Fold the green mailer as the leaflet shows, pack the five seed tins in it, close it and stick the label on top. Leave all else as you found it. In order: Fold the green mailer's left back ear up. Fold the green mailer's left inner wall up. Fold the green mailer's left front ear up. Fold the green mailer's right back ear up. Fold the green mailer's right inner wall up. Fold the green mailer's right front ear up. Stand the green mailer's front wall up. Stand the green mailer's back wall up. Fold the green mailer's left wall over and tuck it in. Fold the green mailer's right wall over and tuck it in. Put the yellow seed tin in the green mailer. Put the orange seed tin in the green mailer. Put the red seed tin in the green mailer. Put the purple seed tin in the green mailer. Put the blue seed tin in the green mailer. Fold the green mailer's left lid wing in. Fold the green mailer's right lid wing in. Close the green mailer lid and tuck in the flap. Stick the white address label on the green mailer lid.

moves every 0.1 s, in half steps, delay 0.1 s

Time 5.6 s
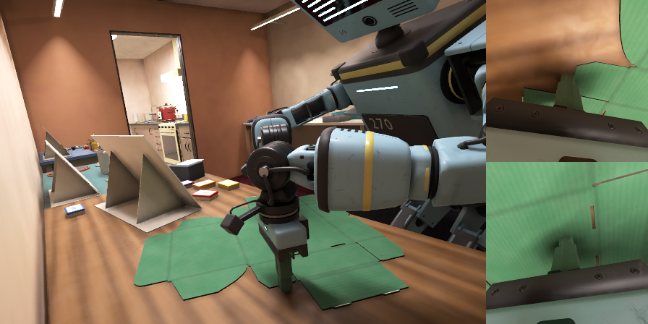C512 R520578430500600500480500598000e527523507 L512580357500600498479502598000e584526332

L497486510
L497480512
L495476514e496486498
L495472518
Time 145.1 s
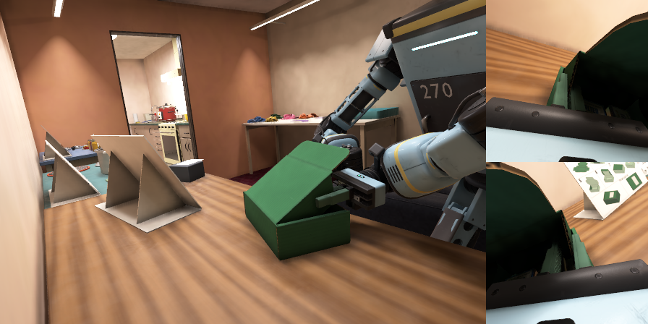C512 R520553439401508485486513598027e584537523 L534555389406510468467488594002e587514337

R502502500502500496500
R516502505507496484500
R529502512514492473500
R535502514516490467500e492470534
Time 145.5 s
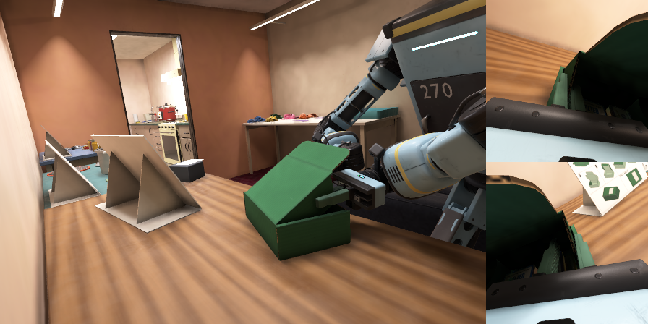C512 R522554440403517484485511598027e584536525 L534555389405510469468488594002e587514337

R535502514516488465500e488466531
R535502514514488465500e488468527
R533502516514490465500e489470523
R527500518514490465500e487468521
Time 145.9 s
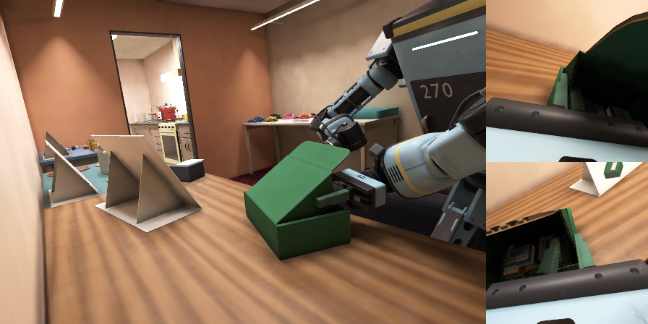C512 R530554443412543479479504598026e582529531 L534555389405509469468488594002e587514337

R521498521514488467500e486462525
R510498535512480473500e499446550
R497494548507472476500
R486488557505468478500
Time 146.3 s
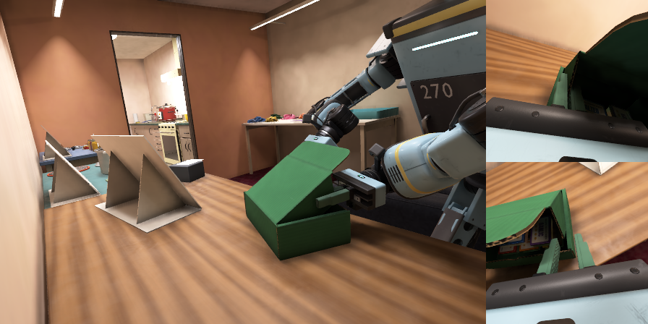C512 R533553451429565472464501593026e582516543 L534555389405510469468488594002e587514337

R478482557503466480507
R479476541505466482500
R485470521507466482509
R488466507509466483500
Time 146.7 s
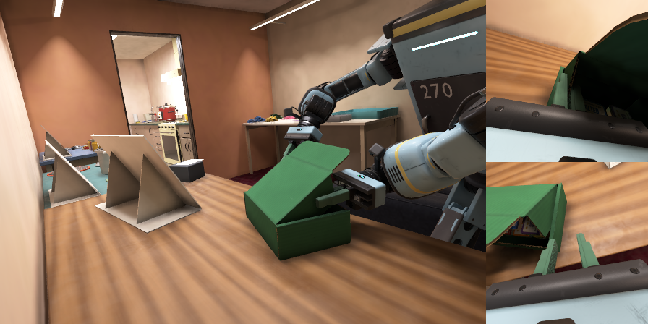C512 R529549460445574461445503583040e585504553 L534555389405510469468488594002e587514337

R488464503509466483508
R490464501511466483500
R492462500511466483508
R492460498509466483500
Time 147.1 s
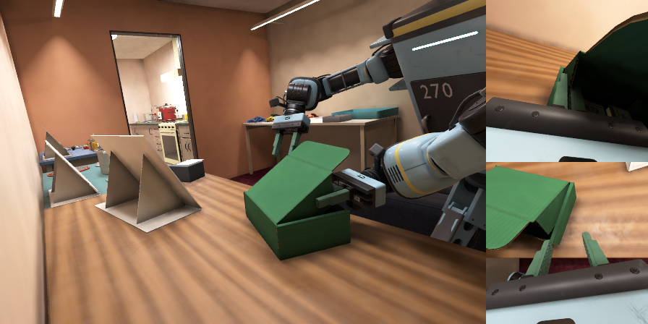C512 R527540460468583455424506565059e581494553 L534555389405510469468488594002e587514337

R490462499509466483509
R490464497511466483500
R492466494511466483507
R495470488513466485500
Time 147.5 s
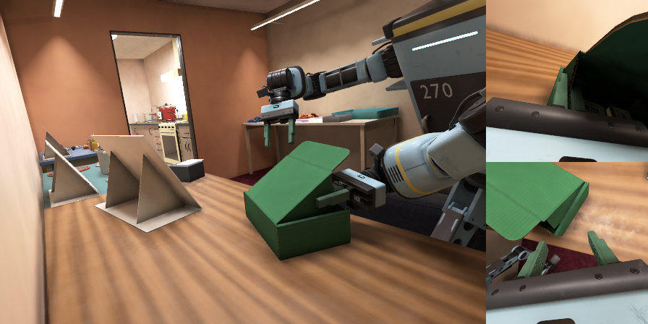C512 R525532460488589455413512547074e576491549 L534555389405510469468488594002e587514337

R495478484515466487506e455482451
R495484478517466489500
R498486474517466491507
R500490472517466491500
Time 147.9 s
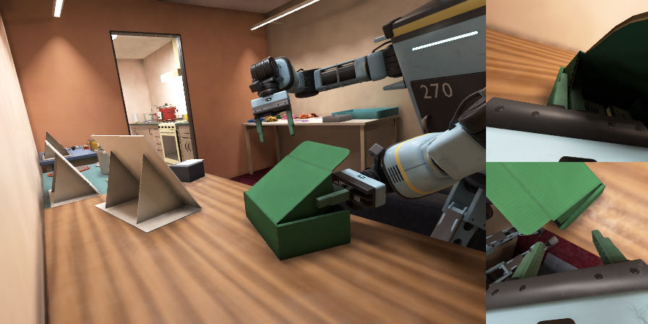C512 R524527456508593465405517524087e566488538 L534555389405510469468488594002e587514337

R498490472516468493507
R500492470516468493500
R502494466518468493500
R507498446516470493500
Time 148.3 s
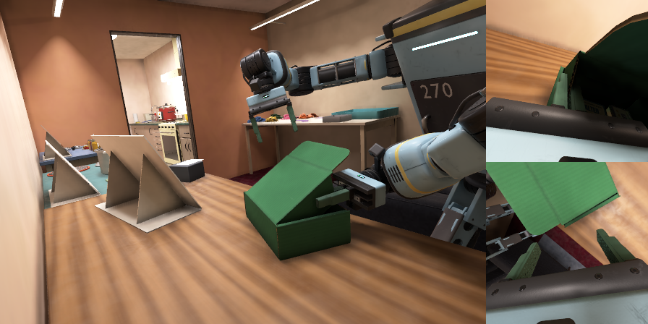C512 R524525449520596480402521502095e558486524 L534555389405509469468488594002e587514337

R513502425514472495500
R518508409514476497500e474488396
R522510401514478499504e481488389
R524514399512478501500e491494387
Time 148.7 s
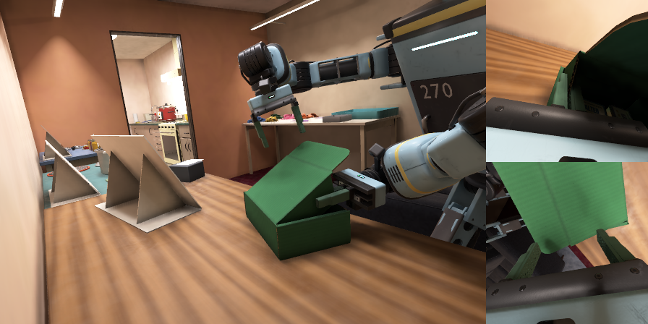C512 R527526432526596496404526485095e551483504 L534555389405509469468488594002e587514337

R524518405510478501497e499498390
R524534433508484500500e503510424
R522550467504492500500e504524468
R518548493e502526498
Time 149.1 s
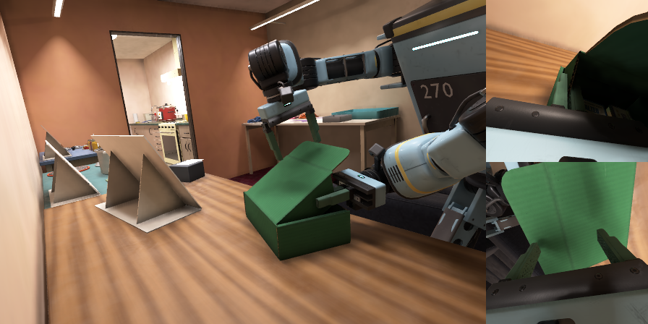C512 R533532415526596507407527474096e551483482 L534555388405509469468488594002e587514337

R514536501e501520512
R508530502498500508500e501514520
R504528502495500518500
R498522500493502522500
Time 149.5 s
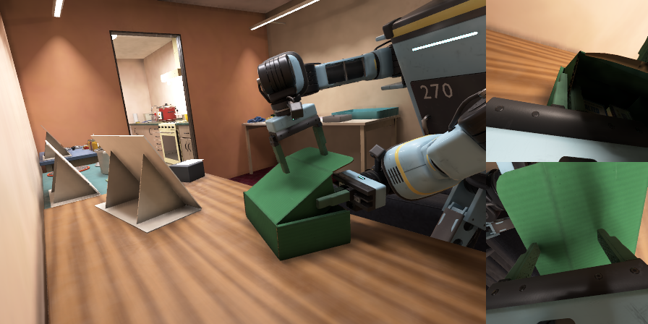C512 R536539415521598506406522473097e551488484 L534555388405508469468488594002e587514337

R494522500495502520500
R494514500497500514500
R496508500
R504504504498500506500
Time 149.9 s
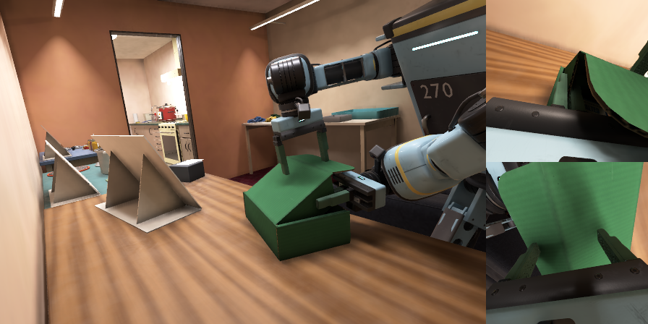C512 R536541415513599504405514473097e551488487 L534555388405508469468488594002e587514337

R514498507
R522490507500500500500
R526484508502500492500
R524490507502500492500
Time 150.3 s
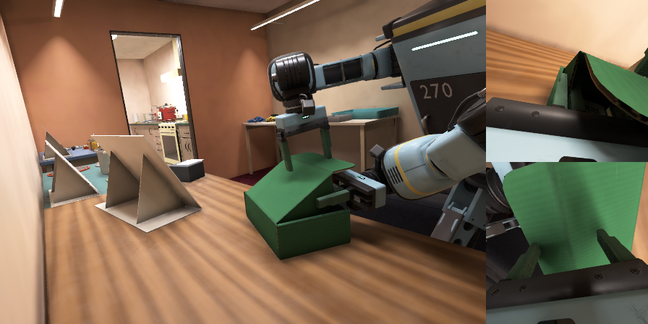C512 R538539416513599503405514473095e551488489 L535555389405508469468488594002e587514338

R520498507
R512502505500500498500
hold
R500500500
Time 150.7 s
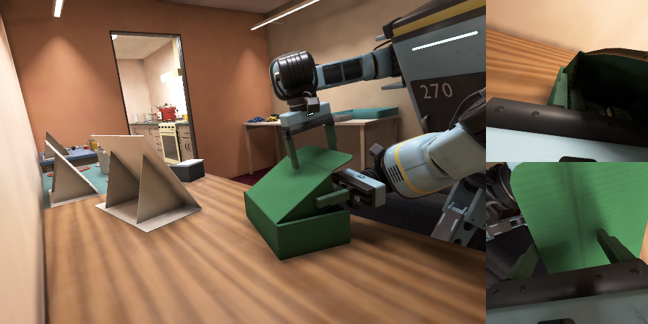C512 R542538417517598504405517473096e551488490 L534555389406510469468488594002e587514337

hold
hold
R500498502502502492500
R502498506505502482500 L500500498500498502524
R502500506505500482500
